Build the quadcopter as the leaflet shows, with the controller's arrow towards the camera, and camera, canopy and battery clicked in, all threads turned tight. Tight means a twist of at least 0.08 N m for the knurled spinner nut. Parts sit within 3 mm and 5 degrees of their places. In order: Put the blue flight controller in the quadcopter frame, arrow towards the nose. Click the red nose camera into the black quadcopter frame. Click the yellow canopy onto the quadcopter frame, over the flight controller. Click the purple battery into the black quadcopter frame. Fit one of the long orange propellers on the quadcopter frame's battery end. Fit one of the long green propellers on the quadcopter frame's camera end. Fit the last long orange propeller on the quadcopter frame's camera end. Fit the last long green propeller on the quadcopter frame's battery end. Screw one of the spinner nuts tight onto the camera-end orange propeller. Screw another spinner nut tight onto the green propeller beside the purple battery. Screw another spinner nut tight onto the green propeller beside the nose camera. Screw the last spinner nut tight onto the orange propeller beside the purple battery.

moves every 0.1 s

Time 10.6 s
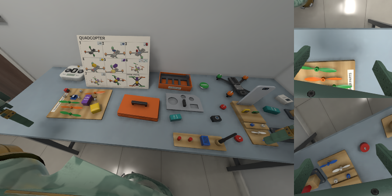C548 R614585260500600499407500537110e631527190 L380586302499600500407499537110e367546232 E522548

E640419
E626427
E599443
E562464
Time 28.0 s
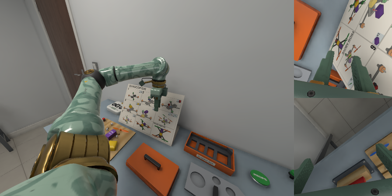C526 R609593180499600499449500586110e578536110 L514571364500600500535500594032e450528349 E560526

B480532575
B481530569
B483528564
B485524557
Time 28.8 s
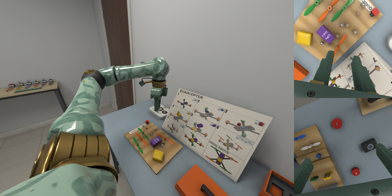C526 R609593180500600499449500586110e579536112 L515571364500600500535500594032e446528349 E560526

B496507516
B498503507
hold
hold
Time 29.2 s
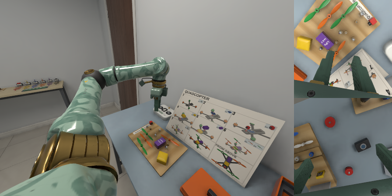C526 R609593180499600500449500586110e579536114 L514571364500600500535500594032e444528349 E560526

hold
hold
L495513511500508500500
L491527523500516500500
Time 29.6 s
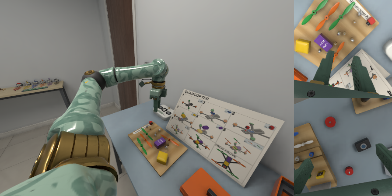C526 R609593180499600500449500586110e579536114 L513575367500600500542500591032e444529350 E560526

L488538534500521499500
L486543539501525499500
L485546541501527499500
L485547539501526500500
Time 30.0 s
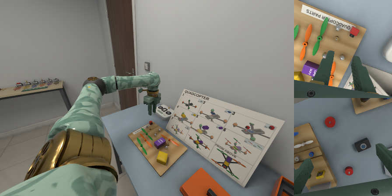C526 R609593180500600500449500586110e579536114 L508593383500600499571500570032e443536350 E560526

L488545530501520500500
L492542520502513499500
L496535509501506499500
L499527503
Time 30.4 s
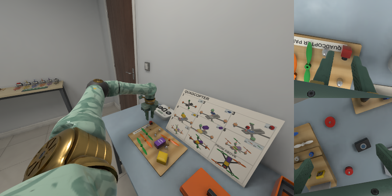C526 R609593180500600500449500586110e579536114 L505610390500600500582500557032e445539351 E560526

L500516500501500500500
hold
hold
hold
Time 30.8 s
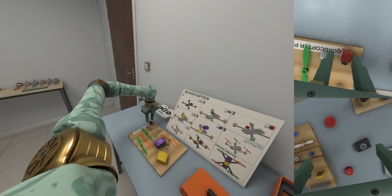C526 R609593180499600500449500586110e579536114 L505612390500600501582500557032e446539351 E560526

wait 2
L504504500500501500500
L507510501500503500500
L505514501
L501514500
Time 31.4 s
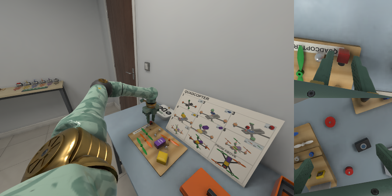C526 R609593180499600500449500586110e579536114 L507616390500600501583500555032e449539352 E560526

L499509499
hold
L500500500
L500500500500500499468
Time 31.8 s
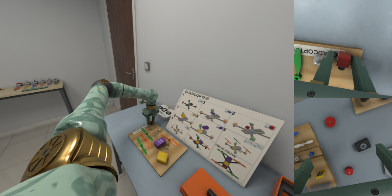C526 R609593180499600500449500586110e579536114 L507618390500600501583500555032e449539352 E560526

hold
hold
hold
L500499500
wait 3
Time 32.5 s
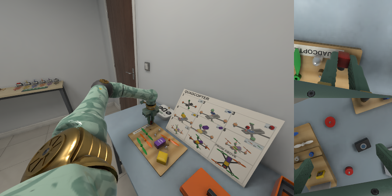C526 R609593180499600500449500586110e579536114 L507618390501600501583499555019e449539352 E560526

L500486500
L500471499
L502460495
L503457489
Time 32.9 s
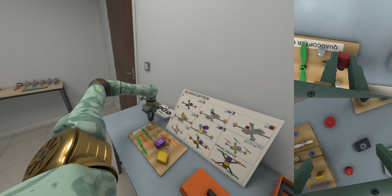C526 R609593180499600500449500586110e579536114 L507609390501600501583498555019e446538351 E560526

L508456479499501501500
L511457469
L513459464500502501500
L513460462
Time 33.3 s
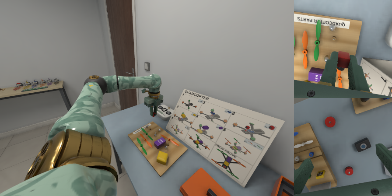C526 R609593180499600500449500586110e579536114 L511591379501600501584499554019e444534350 E560526

L513461462499502501500
L513462462
L512465466499502500500
L510471472e506485498
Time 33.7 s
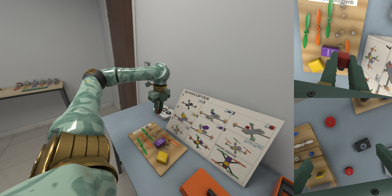C526 R609593180499600500449500586110e579536114 L517575364500600501585499552019e445527349 E560526

L505483483e504492499
Le503497500
L500500499
L500500500
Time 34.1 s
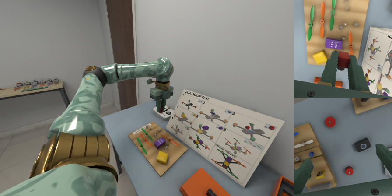C526 R609593180499600500449500586110e579536114 L518571359500600500586499552019e447525349 E560526

hold
B501498495
B503494487
B505489477
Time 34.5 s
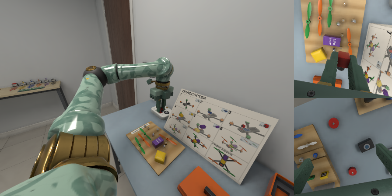C526 R609593180500600499449500586110e580536115 L519571359501600500586499552019e446525349 E560526

L501499498500500501500 B507484468
B508480458
B510476450
B511473442
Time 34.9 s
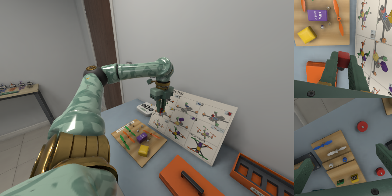C526 R609593180500600500449500586110e581536117 L519571359500600500586500552019e443525349 E560526

B513469435
B513467430
L500499499 B514464425
B515462421
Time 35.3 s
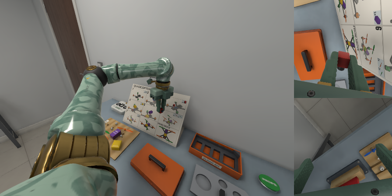C526 R609593180500600500449500586110e581536118 L519571359500600500586500552019e441525349 E560526

B515460417
B515460416
B515460416
B516460417
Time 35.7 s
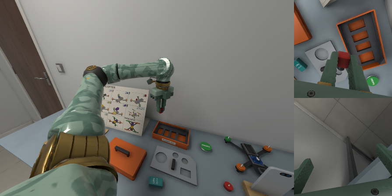C526 R609593180499600500449500586110e581536118 L518571359500600500586500552019e441524349 E560526

B515461418
B515463422
B514464425
L498499500500500499500 B513466430
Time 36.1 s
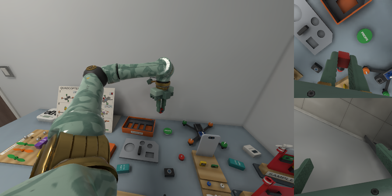C526 R609593180499600500449500586110e580536118 L518571359500600500586500552019e442524349 E560526

B512470436
B511473444
B510477451
B508481460
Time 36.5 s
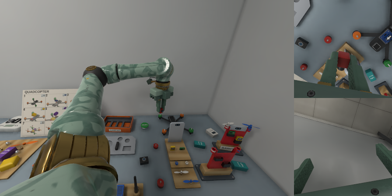C526 R609593180499600500449500586110e580536116 L518571359500600500586500552019e443525349 E560526

B506486469
B505490479
B503495489
hold
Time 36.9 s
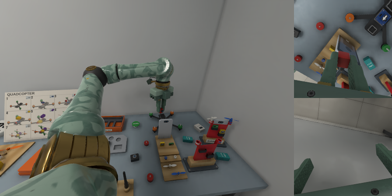C526 R609593180499600500449500586110e579536114 L518571359500600500586500552019e446525349 E560526

hold
hold
hold
hold
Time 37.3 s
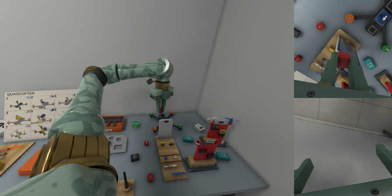C526 R609593180499600500449500586110e579536114 L518571359500600500586500552019e447525349 E560526

L506512508500505500500
L513524517500510500500
L518534523500513500500
L521538526501515499500
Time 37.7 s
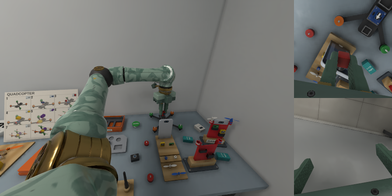C526 R609593180499600500449500586110e579536114 L524582366499600499592501539019e452525350 E560526

L522540527501517499500
L522540528501517499500
L520540526501515499500
L517538522502513499500
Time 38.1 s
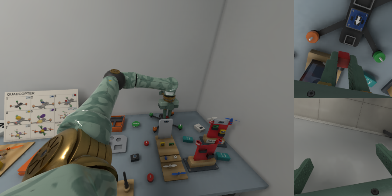C526 R609593180500600500449500586110e579536114 L533599377499600500599501517019e465529353 E560526

L510533513501508499500
L504528505501503499500
L500524501e505502500
L499520500e507500500
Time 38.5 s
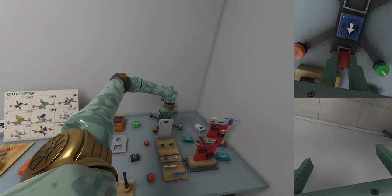C526 R609593180500600500449500586110e580536114 L535610380500600501599500512019e470532353 E560526

L500511500e505500500
Le502500500
L500500500
hold
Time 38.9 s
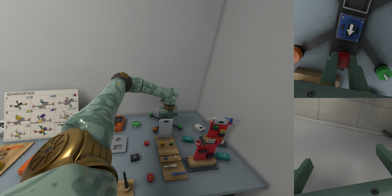C526 R609593180500600500449500586110e579536114 L535612380500600501599500512019e472532353 E560526

hold
L500501499
L500502498499501500500
L500503499
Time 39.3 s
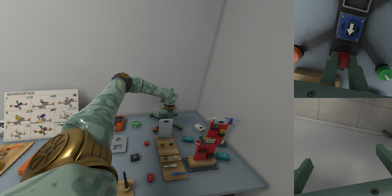C526 R609593180499600500449500586110e579536114 L535613379500600500599500511019e472532353 E560526

L500502500
hold
L499500500
L499500499
hold
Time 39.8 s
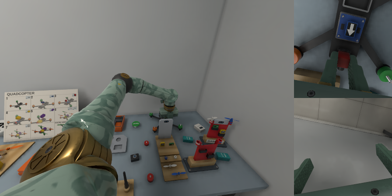C526 R609593180499600500449500586110e579536114 L535614379500600500599500511019e472533353 E560526

L500500499
hold
L500503500
L500506500
L499507500
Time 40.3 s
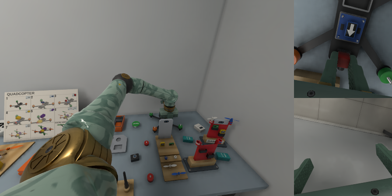C526 R609593180499600500449500586110e579536114 L535615379500600500599500511019e473533353 E560526

L499508500e503498499
L499510500e504498499
L499513500e505499499
Le504502500
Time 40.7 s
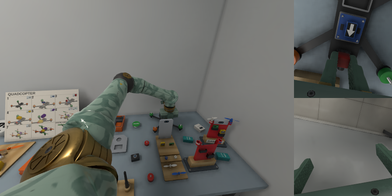C526 R609593180500600500449500586110e580536115 L536616380501600501599499511019e474532354 E560526

hold
L499508500
L499505500
L499501499
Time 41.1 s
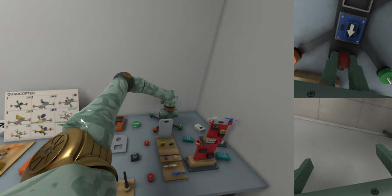C526 R609593180499600500449500586110e580536114 L535615380500600500599500511019e474531353 E560526

L499497499
hold
hold
L500498500
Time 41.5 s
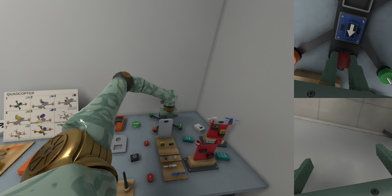C526 R609593180500600500449500586110e579536114 L535615379500600500599500511019e473531353 E560526

hold
hold
L500499500
L500501500501501500513
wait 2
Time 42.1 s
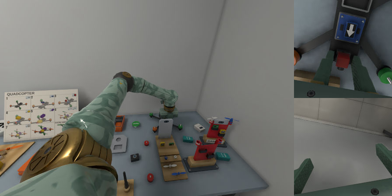C526 R609593180499600500449500586110e579536114 L535615379500600500599500510032e474531353 E560526

hold
L499498500
L499488500
L498476500500500500506
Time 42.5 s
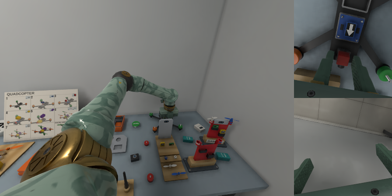C526 R609593180499600500449500586110e579536114 L535612379500600501599500510032e473530353 E560526

L493467500500501500500
L486463501500502500517
L475465503499503500500
L468469504499503500508
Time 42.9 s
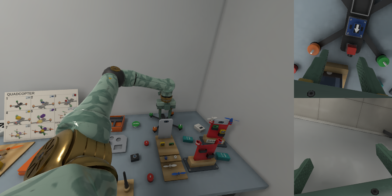C526 R609593180499600500449500586110e579536114 L527597380501600500600499507059e464525352 E560526

L469476504499503501500
L476482503500502501500
L487490501
L495497500
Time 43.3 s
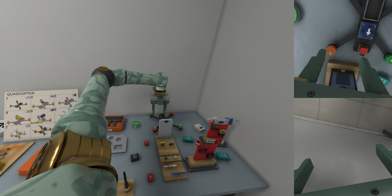C526 R609593180499600500449500586110e579536114 L519591381501600501600499505059e454526351 E560526

hold
hold
hold
L500499499500501500500 B497501506
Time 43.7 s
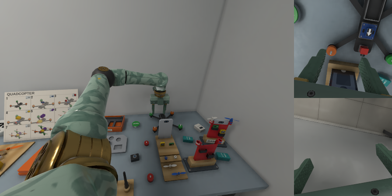C526 R609593180499600500449500586110e579536114 L519591381500600500600500505059e454526351 E560526

B491501517
L498500500 B485502530
B479503542
B474503553
